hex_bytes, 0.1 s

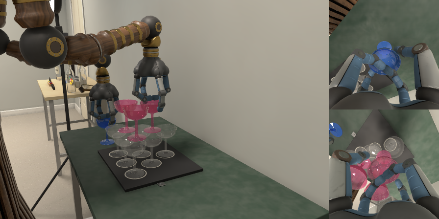R -51 249 1022, 0 100 0, 47 0 -89, 115, tips 0 -67 179, 8 0 149, 0 67 179, -8 0 148. L -279 376 1215, 0 100 0, -57 0 82, 82, tips 0 51 178, 8 0 148, 0 -51 180, -8 0 149. Base. Camera 486, 0 26 97, 100 1 0

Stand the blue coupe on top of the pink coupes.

8008008008008008006A08008008008008008008008008008008008008017FC800800800800A7C800800800800800800800800800800800800800800800
